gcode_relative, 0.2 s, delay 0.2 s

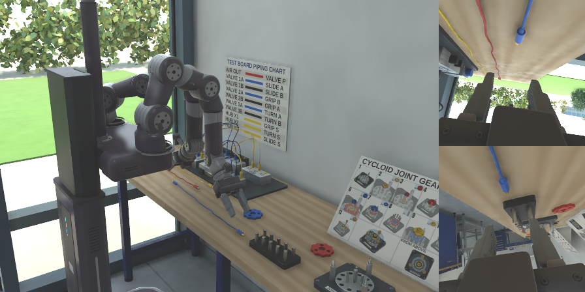R 289 -361 828, -5 -76 -65, 100 -8 2, 50. L 328 141 831, 4 76 -65, -100 6 0, 51. Base. Camera -572 -1418 1517, 56 77 -31, 81 -59 1

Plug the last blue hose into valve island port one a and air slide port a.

T2 G91 G1 X0.2 Y0.3 Z-0.1
